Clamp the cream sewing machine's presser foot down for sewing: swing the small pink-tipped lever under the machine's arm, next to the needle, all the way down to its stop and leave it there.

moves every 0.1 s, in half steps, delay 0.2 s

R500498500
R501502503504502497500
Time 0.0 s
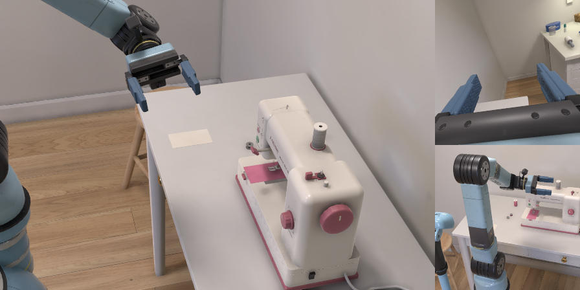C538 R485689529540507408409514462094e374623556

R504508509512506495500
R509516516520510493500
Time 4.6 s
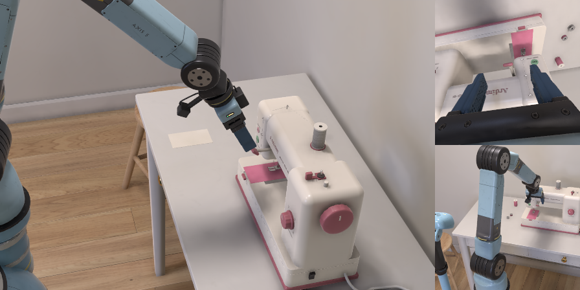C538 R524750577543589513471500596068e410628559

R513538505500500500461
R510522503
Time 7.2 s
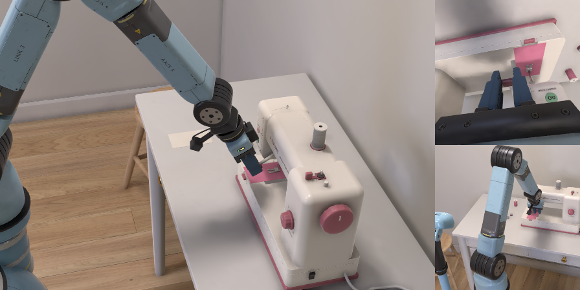C538 R530773579544589513472500596021e433637559

R500504500
hold
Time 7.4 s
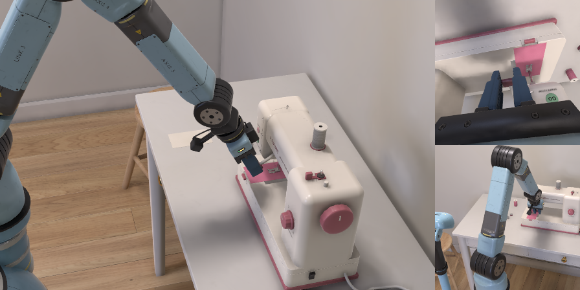C538 R531774580544589513472500596021e434637559

hold
R500502500501500503540
R500502500501500503540
R498500499500500500540
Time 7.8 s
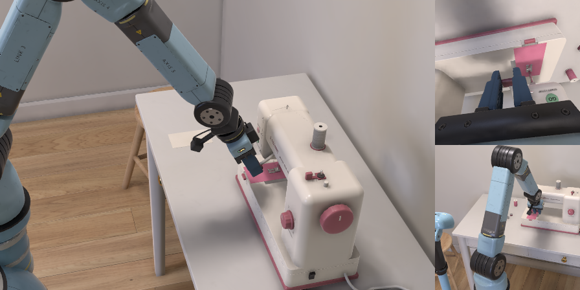C538 R531774580544589513472500596021e434637559

R496494498500500500540
R490482497500500500540
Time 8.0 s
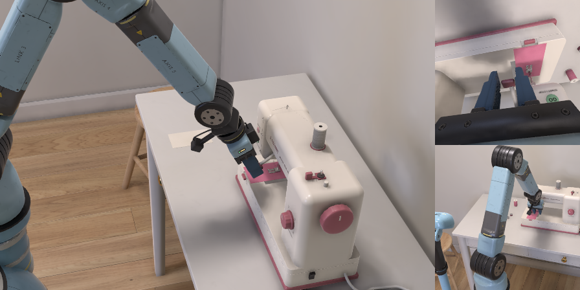C538 R531774580543589513472500596032e434637559

R483466493500500500540
R467442489500500500535
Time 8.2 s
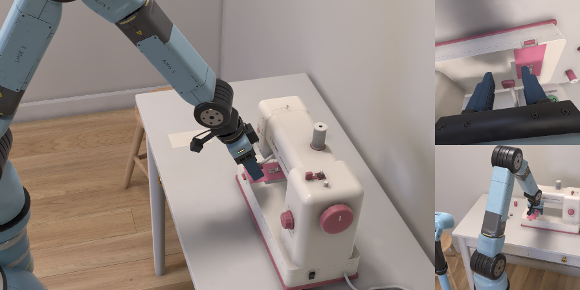C538 R530774579544589513472500596050e434637559

R457422486
R449414484
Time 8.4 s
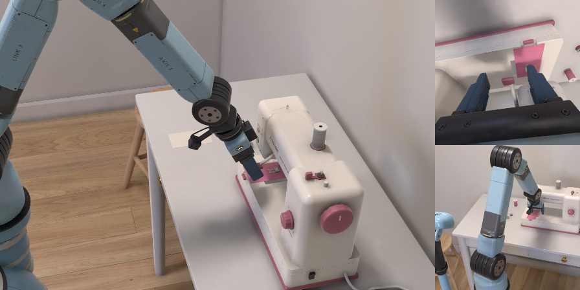C538 R529771579544589513472500596068e431635559

R449416482
R450420482
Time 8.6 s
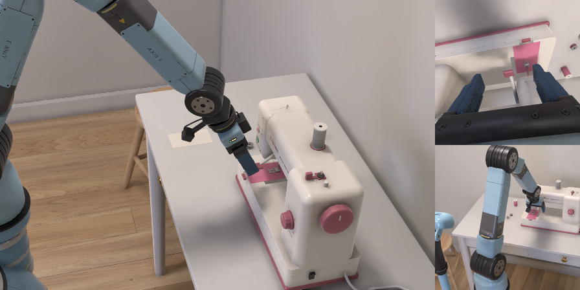C538 R524763578544589513472500596086e422631559

R452428483
R464446487
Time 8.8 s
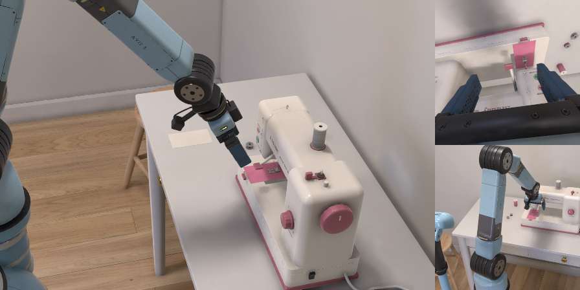C538 R519755576544589513472500596094e411628558

R478466490
R490484497
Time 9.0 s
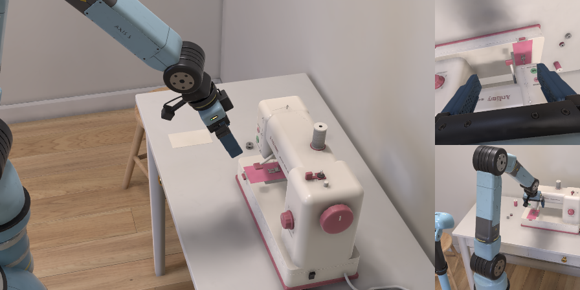C538 R514747574544589513472500596094e401625558

hold
R500498500
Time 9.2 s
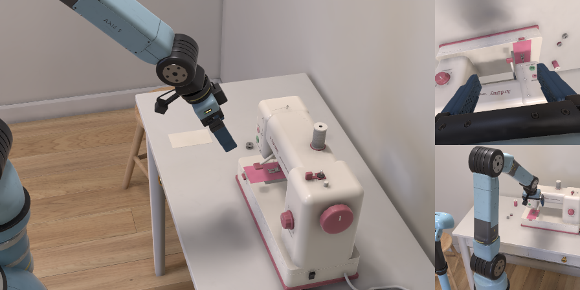C538 R511743573544589513472500596094e397624557

hold
hold
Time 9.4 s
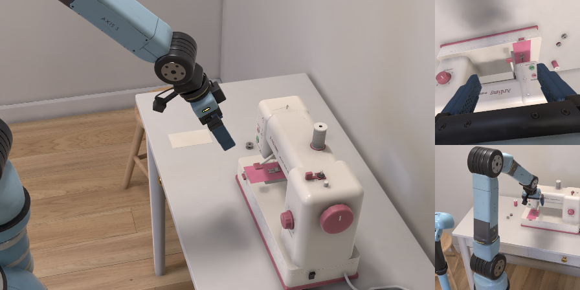C538 R511743573543589513472500596094e396624557

hold
hold
R499496497
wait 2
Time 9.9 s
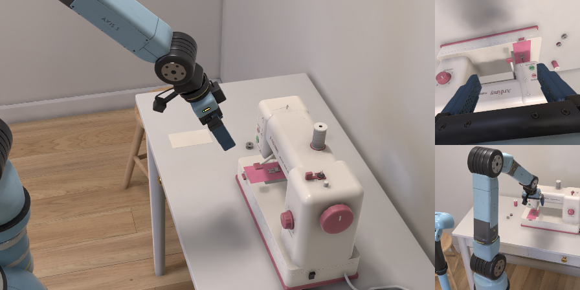C538 R511743573543589513472500596094e396624557

hold
hold
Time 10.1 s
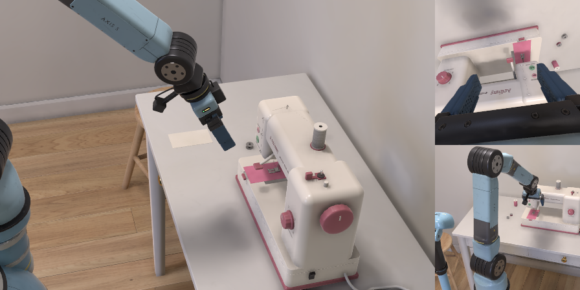C538 R510742573543589513472500596094e396624557

hold
hold
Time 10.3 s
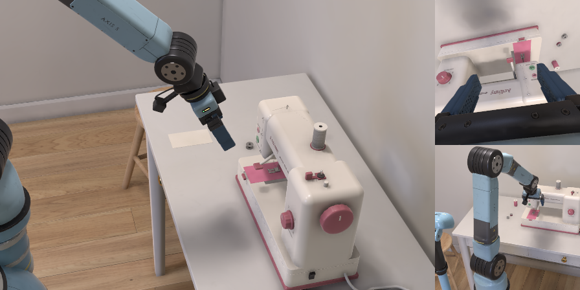C538 R510742573543589513472500596094e396624557

hold
hold
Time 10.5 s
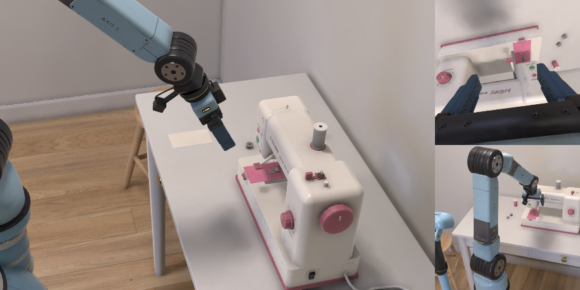C538 R510742573543589513472500596094e396624557

hold
hold
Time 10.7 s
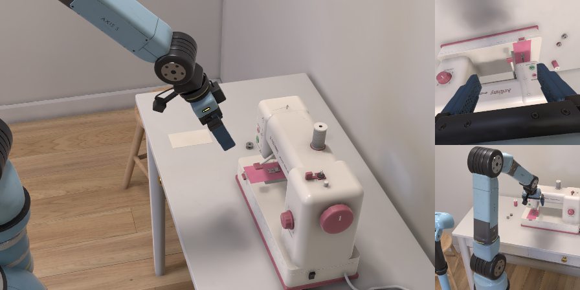C538 R510742573543589513472500596094e396624557

done
